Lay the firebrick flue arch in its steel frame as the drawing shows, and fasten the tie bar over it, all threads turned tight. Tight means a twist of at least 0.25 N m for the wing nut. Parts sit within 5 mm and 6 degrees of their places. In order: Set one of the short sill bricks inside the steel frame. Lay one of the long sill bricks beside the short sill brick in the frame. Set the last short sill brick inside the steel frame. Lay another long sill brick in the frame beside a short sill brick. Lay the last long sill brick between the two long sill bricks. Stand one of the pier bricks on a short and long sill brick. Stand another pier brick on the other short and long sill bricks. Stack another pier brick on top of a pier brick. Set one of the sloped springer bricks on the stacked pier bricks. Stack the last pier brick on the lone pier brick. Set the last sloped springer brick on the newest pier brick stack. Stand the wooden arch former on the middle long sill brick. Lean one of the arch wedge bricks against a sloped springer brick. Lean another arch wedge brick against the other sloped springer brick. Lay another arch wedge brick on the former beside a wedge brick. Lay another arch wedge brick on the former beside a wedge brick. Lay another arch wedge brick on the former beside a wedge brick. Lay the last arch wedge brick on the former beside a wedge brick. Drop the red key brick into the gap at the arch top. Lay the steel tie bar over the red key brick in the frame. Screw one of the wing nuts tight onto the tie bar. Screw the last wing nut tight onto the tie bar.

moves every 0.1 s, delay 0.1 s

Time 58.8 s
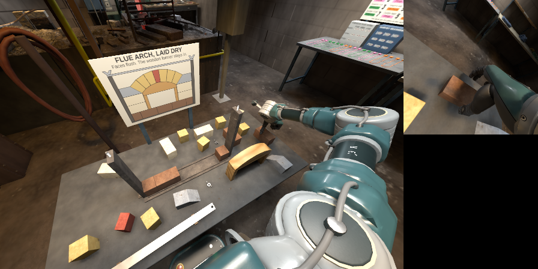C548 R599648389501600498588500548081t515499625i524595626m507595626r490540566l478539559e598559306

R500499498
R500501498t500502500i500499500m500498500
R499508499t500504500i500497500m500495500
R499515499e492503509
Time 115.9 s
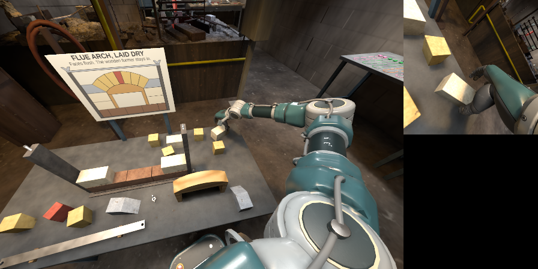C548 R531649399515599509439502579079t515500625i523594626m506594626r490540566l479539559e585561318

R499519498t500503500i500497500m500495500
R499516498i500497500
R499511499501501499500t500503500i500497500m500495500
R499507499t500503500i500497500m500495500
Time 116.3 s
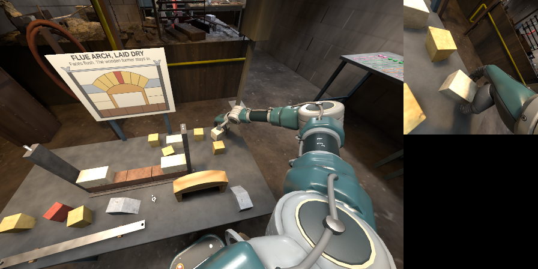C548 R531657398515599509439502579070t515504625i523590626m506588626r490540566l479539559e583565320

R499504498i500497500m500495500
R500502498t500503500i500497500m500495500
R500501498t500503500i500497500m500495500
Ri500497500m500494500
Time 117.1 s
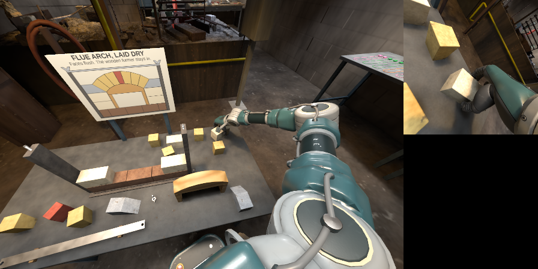C548 R531660398515598509440502580056t515510625i523582626m506581626r490540566l479539559e582566320

Rt500503500i501500500
Rt500499500
Rt501515498i499492499m500492499r500500499l500501499
Rt502530494i498484498m500485497r500500497l500500498
R499494498t503540489i498479496m500480494l501500497
R499484498t503538489r500500497l501501497
R499469499t503540488i498477495m499478494r500500497l501501497
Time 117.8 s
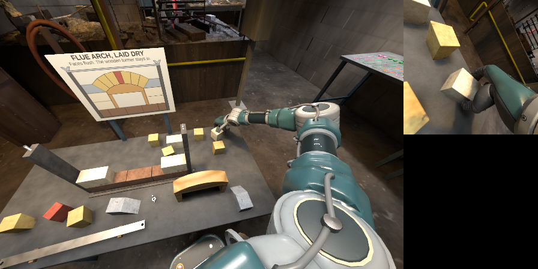C548 R531659398516598509440502580051t515514624i524580626m506580625r491540563l479539557e582566320

R499457497
R497445495r500500497l500500498e513480493
R496437493
R495433491r499500497l500500498
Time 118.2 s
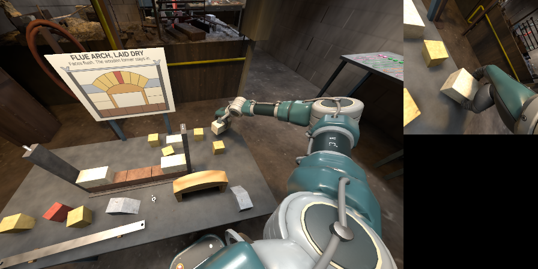C548 R530640397516598510440502580050t516514625i523580625m506579625r491540560l479540554e587559317

R494434487
R491435483499502500500
R487437479499507500500i499478496r500501499l500501499
R481441474500513500500
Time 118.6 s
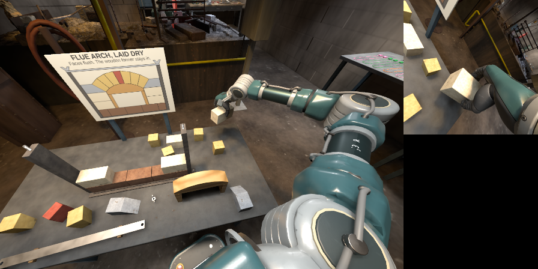C548 R527609391516598508444502583050t516514625i524579625m506579625r490540558l479540552e594552311

R474446468500518500500e494486505
R467452465500520500500r500501499l500501499e485483513
R461458464500521500500
R456464464500518500500
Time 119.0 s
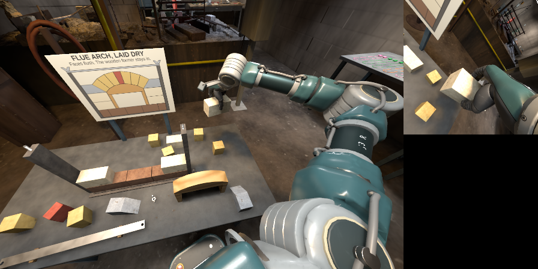C548 R517592379518598505465501594050t516514625i524579626m506579625r490541557l478541551e592548313

R452466465500514500500t502541487r500502499
R450469465499508499500e458478524
R448471465e456477521
R447475465500501500500e454478518
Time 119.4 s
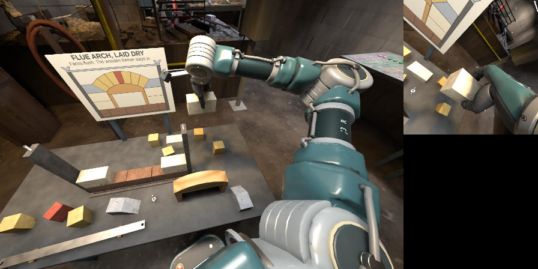C548 R497578365519598502481501598050t515514625i524579626m506579625r490543556l478542551e577540323

R446478465e451478515
R446482464
R446488463
R450501462e448482504
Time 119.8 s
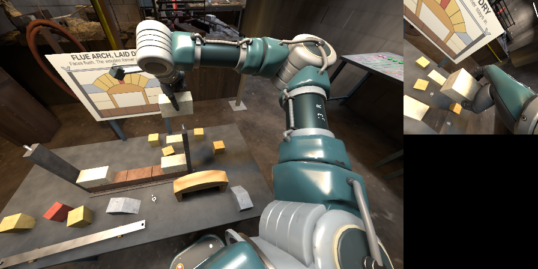C548 R472570349519598503482500598050t515514625i524579626m506579625r490543556l478542551e550529331

R458517461e455486501
R474534464e467502503
R492550472e483517506
R506559482e496528508
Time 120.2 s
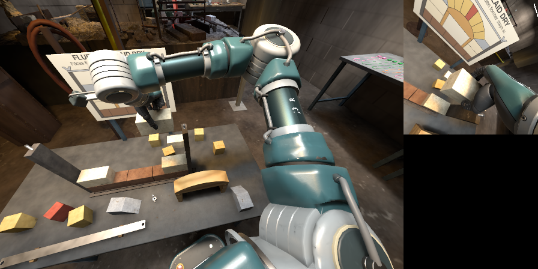C548 R460581336519598504482500598050t515514625i524579626m506579625r490543556l478542551e537527333

R512561488e500530507
R511558491e500531506
R508552493e501527505
R505542495e499523503
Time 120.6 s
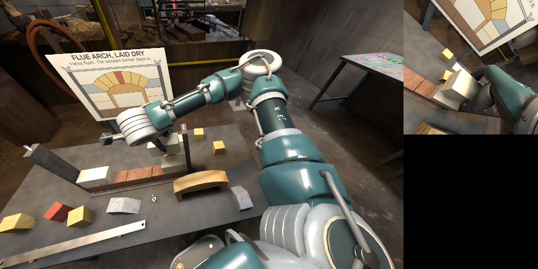C548 R464607332519598503482500598050t515514625i524579626m506579625r490543556l478542551e535539335

R503530497e500517502
R502518498e500511501
R500507499
hold
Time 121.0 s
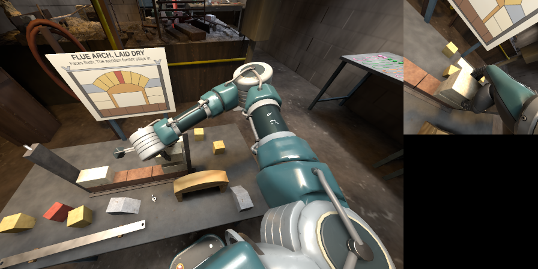C548 R466618331519598503482500598050t515514625i524579626m506579625r490543556l478542551e535546336

hold
hold
R503502499
R505507499499501499500
R505510499
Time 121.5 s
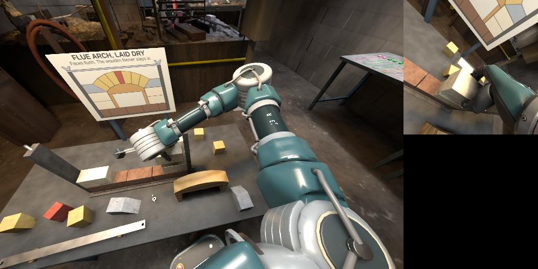C548 R466620331519598503482500598050t515514625i524579626m506579625r490543556l478542551e535548336

R504509500
R503506500
R502504499t504541487m500479493
R501503499
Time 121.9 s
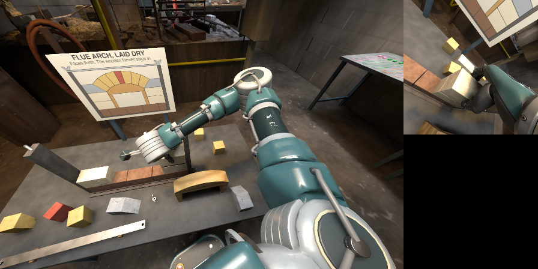C548 R468623331520598502483501598050t515514625i524579626m506579625r490543556l478542551e536549336

R500503499501500500500
hold
R500500498
hold
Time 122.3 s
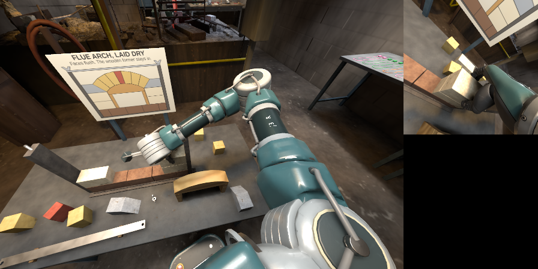C548 R468625332519598503483500598050t515514624i525579626m507579625r490543556l478542551e536550337

hold
Rt502522497i498489499m499489498
Rt500499500i500499500m500499500
Ri500501500m500501500
Rt500499500i500502500m500501500
Rt500499500i500502500m500502500
Rt500498500i500502500m500502500
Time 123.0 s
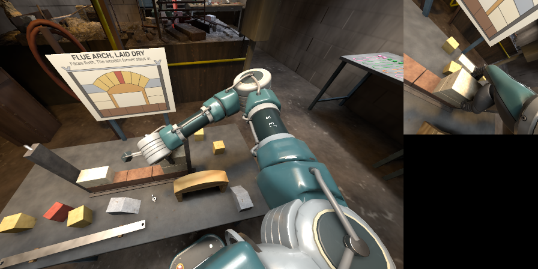C548 R468625332520598503483501598056t515510625i525582626m507582625r490543556l478542551e536550337

R500498499t500493500i500507500m500508500r500498504l500499503
R500496499t500489500i500512500m500513500
R499487498t500489500i499512500m500513500r500498507l501498506
R498477496t500494500i499506500m499506500l500499503e501485499
R496465488r500499504l500500503e499479499
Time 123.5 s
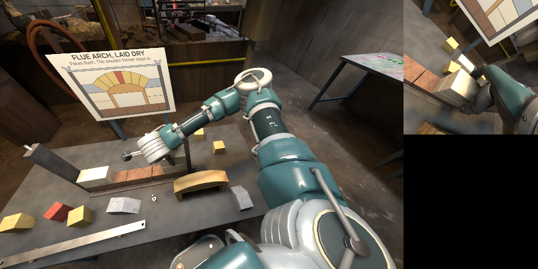C548 R468623331519598503483501598078t515500625i524593626m507594626r490541560l478540554e536549337

R494460478500501500500l500500502e491480498
R494471460500504499500r500500502e473474496
R497487446499508499500e457464491
R515500449498517498500r500500502l501500501e461463487
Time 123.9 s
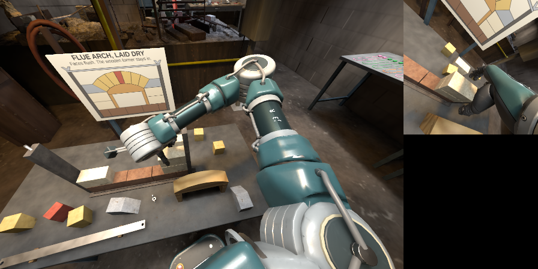C548 R466609322519598502485501599082t515498625i524595626m506595626r490540564l478540558e531540335

R536508462498527496500e478467489
R552512477497531496500e498474492
R559514486496531497500l500499501e518491499
R561516491496531497500e534507506
